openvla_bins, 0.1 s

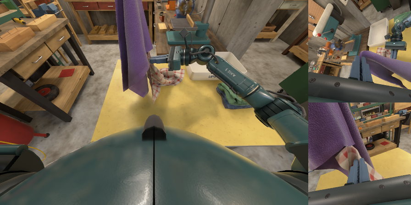R -5 -188 462, -96 -3 29, 20 -79 58, 2. L -90 -348 191, 64 -23 74, 1 96 28, 3. Base. Head 0 54. Camera 1323, 0 -58 -81

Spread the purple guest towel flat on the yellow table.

128 128 128 128 128 128 0 128 128 128 128 128 128 1 128 128 128 128 128
